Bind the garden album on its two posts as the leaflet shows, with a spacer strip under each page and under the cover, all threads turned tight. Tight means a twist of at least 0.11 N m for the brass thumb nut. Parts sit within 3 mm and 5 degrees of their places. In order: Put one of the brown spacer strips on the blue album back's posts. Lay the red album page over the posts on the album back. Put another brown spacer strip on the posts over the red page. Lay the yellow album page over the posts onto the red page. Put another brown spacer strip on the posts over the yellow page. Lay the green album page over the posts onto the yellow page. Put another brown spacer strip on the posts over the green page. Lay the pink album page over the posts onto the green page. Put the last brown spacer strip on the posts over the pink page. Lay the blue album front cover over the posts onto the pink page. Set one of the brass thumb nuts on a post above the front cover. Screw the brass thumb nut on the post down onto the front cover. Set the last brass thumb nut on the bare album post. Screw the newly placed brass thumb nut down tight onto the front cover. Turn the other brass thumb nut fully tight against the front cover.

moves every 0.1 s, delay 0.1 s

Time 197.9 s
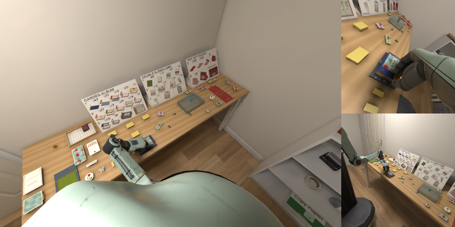C552 R452713346502600501585498553019t519536649i530573650m509574650r487552568e490658266 E533552

Rt500499500i500502500m500501500
Rt500499500i500503500m500503500
Rt500496500i500505500m500506500r500499502
Rt500497499m500505500r500498506
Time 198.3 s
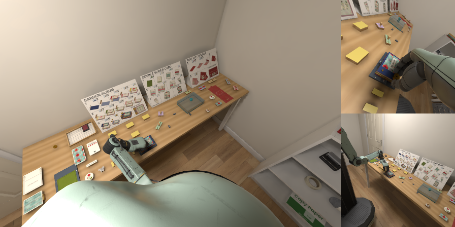C552 R452713346502600501585498553023t519534649i530576650m509576650r487552568e490658266 E533552

Rt500499500r500499506
R500500500500499500500r500499507
R500500500500485500500t500501500i500501500m499500500r500499506
R500500500500467500500r500498505
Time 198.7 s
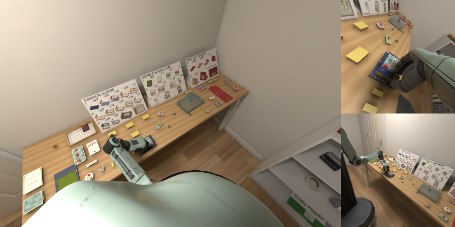C552 R452713346502600501582498557029t519532649i530579650m509580650r487550576e490658266 E533552

R501500499500460500500
R501499499500460501500
R500499499501461501500
R500500500501464501500
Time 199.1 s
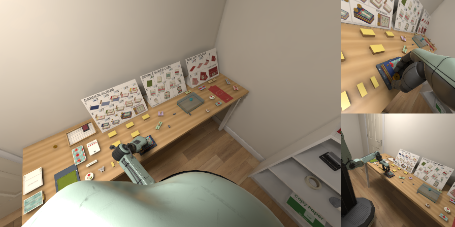C551 R451713346501600501537499593028t519532649i530580650m508580650r487548579e501661256 E533552

R500500500501467501500
R500500500501470501500
R501500500501472500500
R501499500500473500500
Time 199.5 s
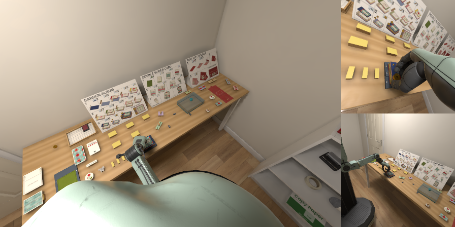C552 R452713346500600502489498599028t519532649i530580650m508580650r487548579e510662247 E533552

R500500500500474501500
R500500500500475501500
R501500500500475500500
R501500500500474500500
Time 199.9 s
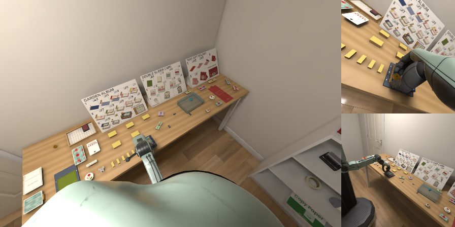C552 R452713346499600501450498587028t519532649i530580650m508580650r487548579e512662245 E533552

R500500500500474501500
R500500500500473501500
R500500500500471500500
R500500501500470499500
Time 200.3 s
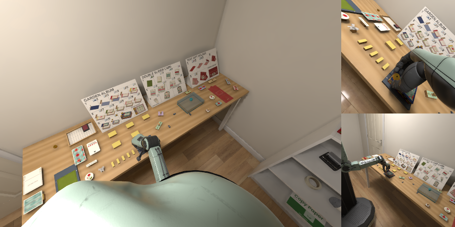C552 R452713346498600501419498559028t519532649i530580650m508580650r487548579e510662250 E533552

R501500501500467500500
R501500500499464500500
R500500500499461499500
R500500501499458499500
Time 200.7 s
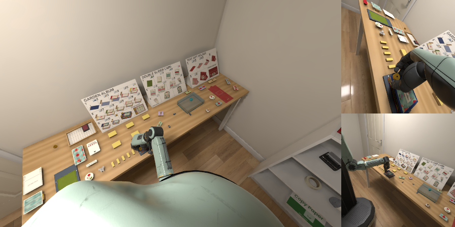C552 R452713346498600501401498510028t519532649i530580650m508580650r487548579e507661263 E533552

R500500501499456500500
R500500500499455500500
R500500500499454499500
R500499500499466499500
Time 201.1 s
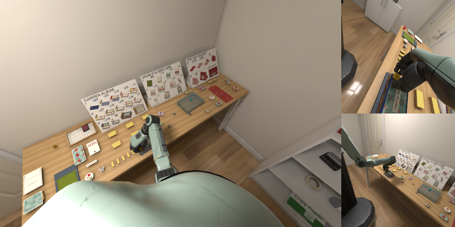C552 R452713346497600500416498445028t519532649i530580650m508580650r487548579e501655283 E533552

R500499500499485499500
hold
R500499499
hold
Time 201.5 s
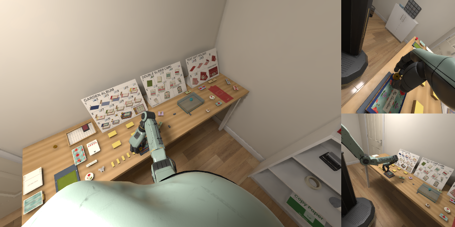C552 R452713346498600498431498428028t519532649i530580650m508580650r487548579e497650291 E533552

hold
Rt500502500i500499500m500497500
Rt500505500i500496500m500494500
R501501500t500505500
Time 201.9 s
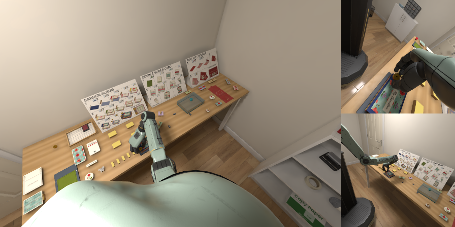C552 R452713346499600498430498428026t520533649i530579650m508579650r487548579e497650291 E533552

Rt500505500i500496500m500494500
Rt500499500i500496501
Ri500496500
Rt501505499i500500499m500498499
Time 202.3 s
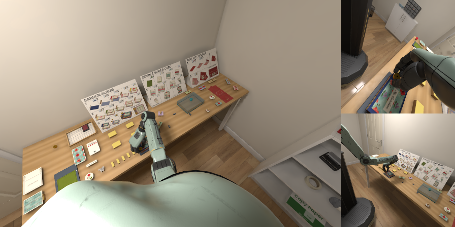C552 R452713346499600498430498428019t519536649i531575651m508573651r487548579e497650291 E533552

Rt501510498i500499499m500497498r500500497
R500500500501504500500t501508498i500500499r500500496
R500499500500519500500t500504499m500498499
R500498500500534500500t500504499m500497499r500500497
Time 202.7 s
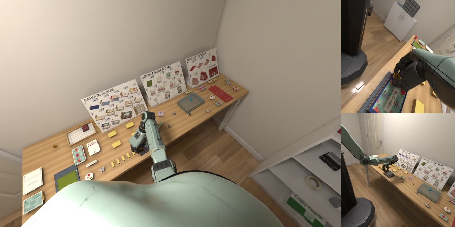C552 R452713346499600499426498433017t520538649i531575650m508573650r487548576e497651290 E533552

R501499499500540500500t500505498i499497499r500500497
R501499499500541500500t500507498m500496498r500500497
R500499499501541500500t501508498m500494497r500501497
R500500500501540500500t502510498r500501497
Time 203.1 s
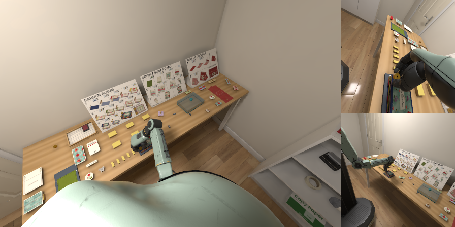C552 R452713346499600499401499487017t518538648i530574649m508575650r487548573e503658276 E533552

R500500500501539500500i500497499m500495498r500501497
R500499500501537500500r500501497
R500499500501534501500
R500500500501532500500r500501498
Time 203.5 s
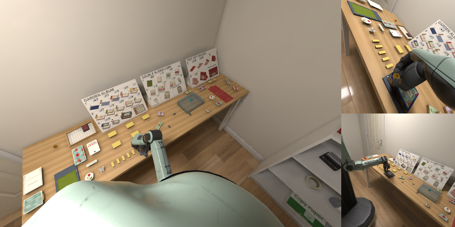C552 R452713346499600500410499544017t519539648i531574649m508574650r487550569e508662258 E533552

R500500500501529500500
R499500501501527500500
R500500501501526500500
R500499500501525500500
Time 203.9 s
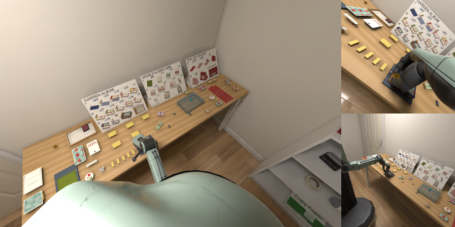C552 R452713346499600501438499579017t520538649i531574649m509574650r487551567e511662248 E533552

R500500500500525500500t499509497r500501500
R500500500500525500500
R500500500500526500500
R500500501500527500500
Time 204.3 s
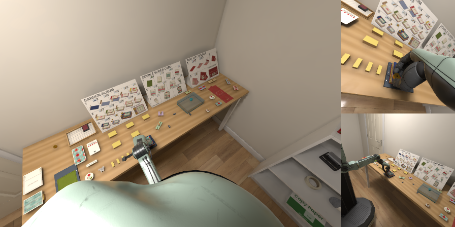C552 R452713346499600502473498596016t519538648i531574649m509574650r487552567e512662245 E533552

R500500501500528500500
R500500501500529499500
R500500501500531499500
R501500500500534500500m500497499
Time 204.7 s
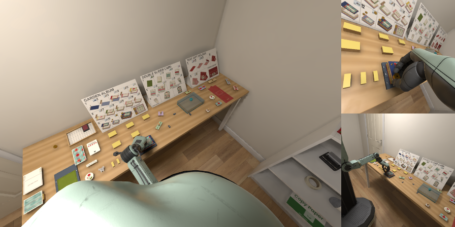C552 R452712346500600502517498599017t519538648i531574649m508574650r487552567e508662249 E533552

R501500500499537500500
R501501501499539499500
R500502501499540499500
R501502500499536499500t500507498m500498499
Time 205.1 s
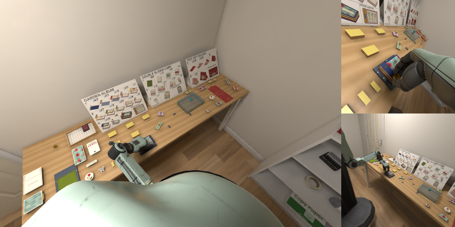C552 R452713346501600502568498574017t518538648i531574649m509574650r487552567e498660259 E533552

R502501500499522499500t500502500i500499500m500499500
R502500500t501500500i500501500m500501500
Rt501500500
Rt501500500i500502500m500501500
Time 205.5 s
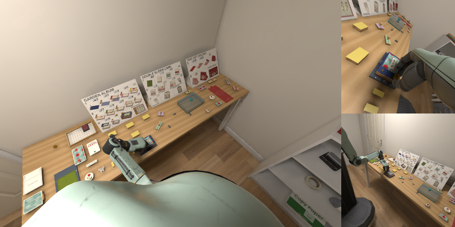C552 R452713346502600502585497553019t518536649i531574649m509574650r487552567e490658266 E533552

Ri500502500m500502500
Rt500499499i500503500m500503500
Ri500502500m500503500
Rt499499499i500501500
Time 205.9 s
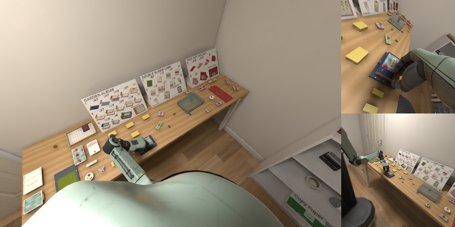C552 R452713346502600501585498553024t519534648i531577649m509577650r487552567e490658266 E533552

Ri500499500
R500500500500496501500
R499500500500480501500
R500500500500464500500t501500501i500501501m500502500r500499503
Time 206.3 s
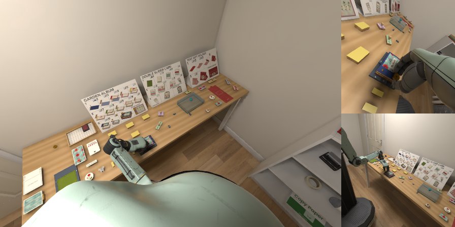C552 R452713346501600501581498559025t518533648i531576649m509578650r487552567e490658266 E533552

R501499499500459500500i500502501r500499506
R501499499500459500500i500502501r500499506
R501500499501462500500t501500500i500502500m499500500r500499507
R500500500501466501500t501499500r500499506
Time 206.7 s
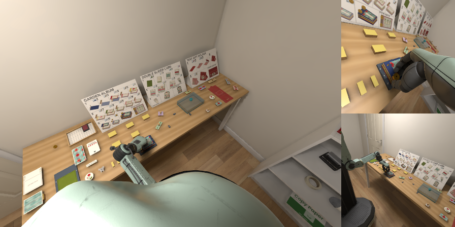C552 R452713346501600501533499595027t519533649i531578650m509580650r487550573e502662255 E533552

R500500500501468501500r500498505
R500500500501471501500
R500500500500473501500
R501500500500473501500
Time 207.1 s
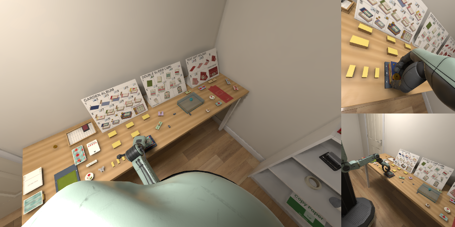C552 R452713346500600502486498599028t520533649i531579650m508580650r487548579e510662247 E533552

R501500500500474501500
R500500500500475500500
R500500500500475500500
R500500500500474500500
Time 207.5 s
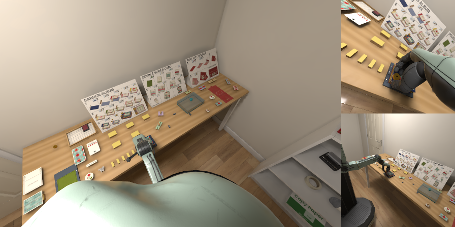C552 R452713346499600501448499585028t520532649i531579650m508580650r487548579e511662246 E533552

R500500500500473500500
R501500500500473500500
R501500500500471500500
R500500501500469500500
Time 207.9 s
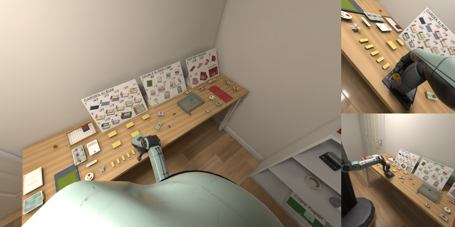C552 R452713346499600501418498557028t520532649i531579650m508580650r487548579e510662250 E533552

R500500501499466500500
R501500500499463500500
R500500500499460500500
R500500501499457499500
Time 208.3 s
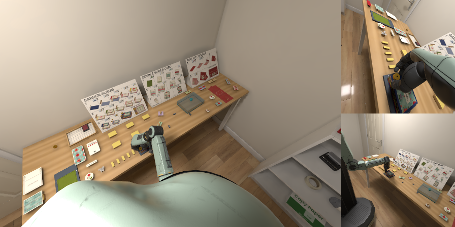C552 R452713346498600501400498506028t520532649i531579650m508580650r487548579e506660264 E533552

R500500501499455499500
R500500500499454499500
R500500500499457499500
R500499500499472499500
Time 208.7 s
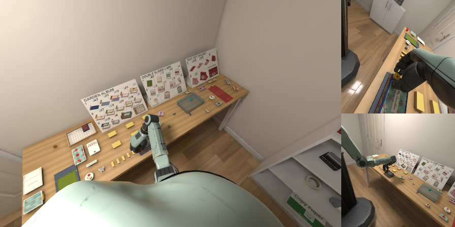C552 R452713346498600500419498441028t520532649i531579650m508580650r487548579e500654284 E533552

hold
hold
R501500499500500500500
R500500500
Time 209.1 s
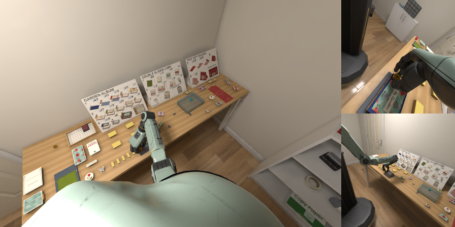C552 R452713346499600499430498428028t520532649i531579650m508580650r487548579e497650291 E533552

Rt500501500i500499500m500498500
Rt500505500i500496500m500495500
Rm500495500
R500500499t500505500i500496500m500494500
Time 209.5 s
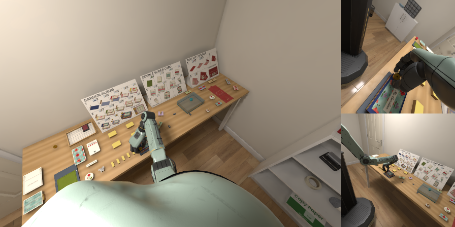C552 R452713346498600499430498428023t520535649i531577650m508576650r487548579e497650291 E533552

Rt500499500i500496500
Rt500502499i499500500m500499499
Rt500506498i499499499m500498498r500501498
Rm500499499r500500496
R501500500500502500500t500504500i500499500
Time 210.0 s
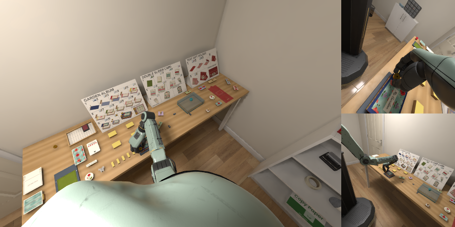C552 R452713346499600499430498428018t519537648i530574649m508573649r487549578e497650291 E533552

R500499500500516500500t501505499m500498499r500500497
R500499500500532500500t501505499i500498500m500497499r500500497
R501499499500539500500t501506499i500497499m500496499r500500497
R501499499500540500500t501507498i500496499r500501497
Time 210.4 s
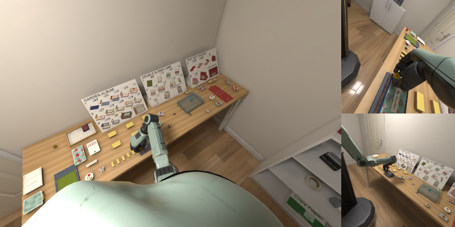C552 R452713346499600499411498455017t520538648i531575650m508574650r487549574e500654285 E533552

R500500499501540500500t501508498m500496498r500501497
R499500500501540500500t501509498i499496499m500496498r500501497
R499500499501539501500t501509498i499495499m500495498r500501497
R500499499501537500500
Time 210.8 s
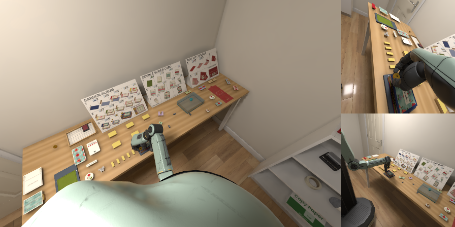C552 R452713346499600500401499515016t520538648i531574650m508573650r487550570e506660267 E533552

R500499500501535500500
R500500500501532500500r500502499
R500500500501530500500
R499500500501528500500
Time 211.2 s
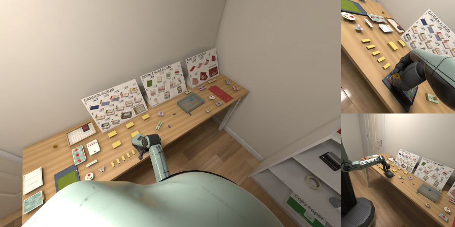C552 R452713346499600500422499563016t520538649i531574650m508573650r487551568e509662252 E533552

R499500500501526500500
R500499500501525500500
R500499500500525500500
R500500500500525500500
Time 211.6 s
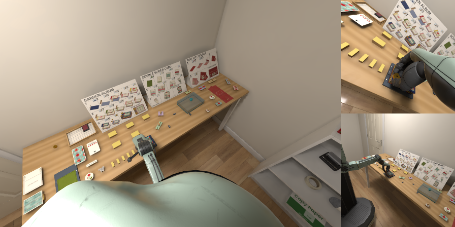C552 R452713346499600502453498588016t520538649i531574650m508573650r487552568e511662246 E533552

R500500500500525500500
R500500500500526500500
R500500501500528500500
R500500501500529499500
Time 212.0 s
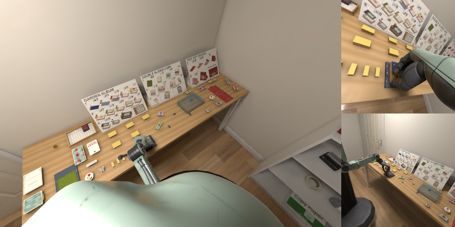C552 R452713346499600502491498600016t520538649i531574650m508573650r487552568e511662246 E533552

R500500501500531499500
R500500500500533500500
R500500500500536500500
R500500501499539500500
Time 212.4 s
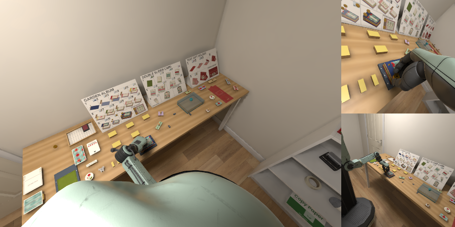C552 R452713346500600502540498592016t520538649i531574650m508572650r487552568e505662252 E533552

R500500501499540499500
R500501501499538499500t500508498i499497499m500497499
R500501501499525499500t500503500i500499500m500499500
R501500500t501500500i500501500m500501500
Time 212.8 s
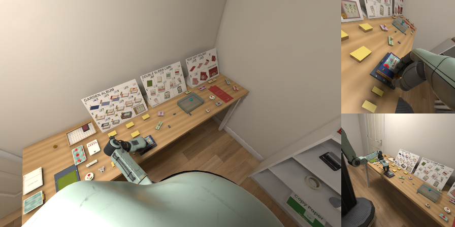C552 R452713346501600502583498556016t519538649i531573650m508572650r487552568e492659264 E533552

Rt501500500
Rt501500500i500501500m500501500
Rt500500499i500501500m500501500
Rt500498499i500503500m500503500
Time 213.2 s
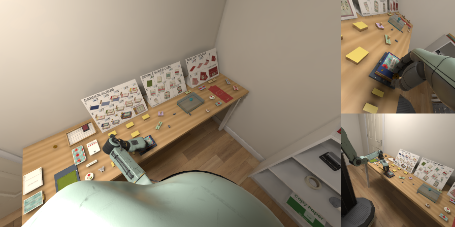C552 R452713346502600501585498553019t520536649i531575650m508573650r487552568e489658267 E533552

Rt500496499i500505500m500506500r500499503
Rt499496500i500504500r500498506
Rt499498500r500499506
R500500500500498501500r500499506
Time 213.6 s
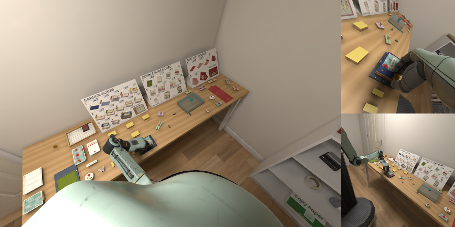C552 R452713346502600501585498553028t520532648i531579650m508579650r487550572e489658266 E533552

R500500500500483501500t500501500r500499506
R500500500500466500500r500498505
R501499499500460500500
R501499499500460500500
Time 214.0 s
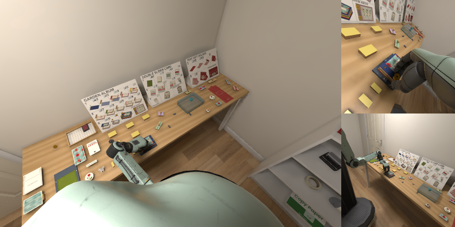C552 R452713346501600501562499579028t519532648i531580650m508580650r487549579e496660261 E533552

R501500499501462500500
R500500500501465501500
R500500500501467501500
R500500500501470501500
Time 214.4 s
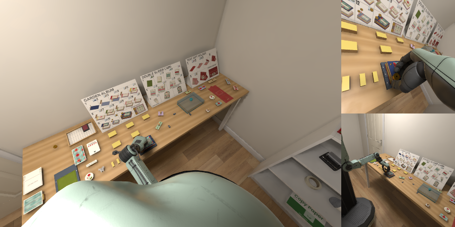C552 R452713346501600501510499599028t520533648i531580650m508580650r487548579e507662250 E533552

R501500500500472501500
R501500500500473500500
R500500500501474500500
R500500500500475501500
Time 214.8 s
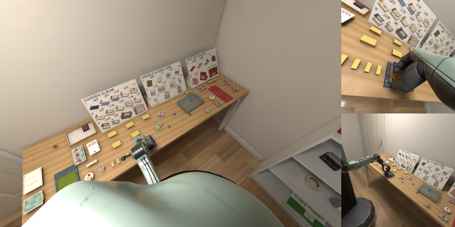C552 R452713346500600502467498595028t520533648i531580650m508580650r487548579e511662246 E533552

R500500500500475501500
R500500500500474500500
R501500500500473500500
R501500500500473500500
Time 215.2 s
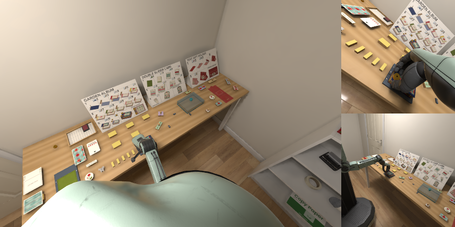C552 R452713346499600502433498574028t520533648i531580650m508580650r487548579e511662247 E533552

R500500500500472500500
R500500501499469500500
R500500501499467500500
R500500501500464500500
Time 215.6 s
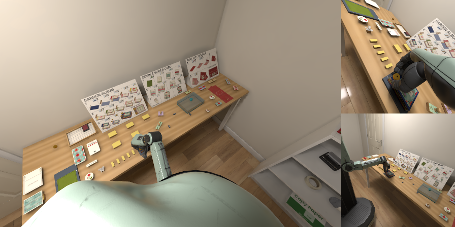C552 R452713346498600501407498537028t520533648i531580650m508580650r487548579e508662256 E533552

R500500500500461500500
R501500500499458499500
R500500500499455499500
R500500501499454499500
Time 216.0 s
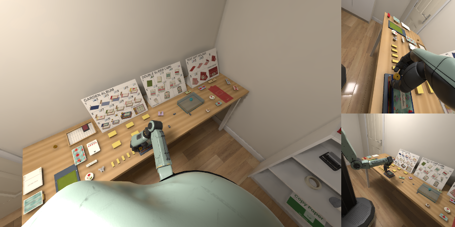C552 R452713346498600501403498476028t520533648i531580650m508580650r487548579e504658273 E533552

R500500501499455499500
R500499500499468499500
R500499499499487499500
hold
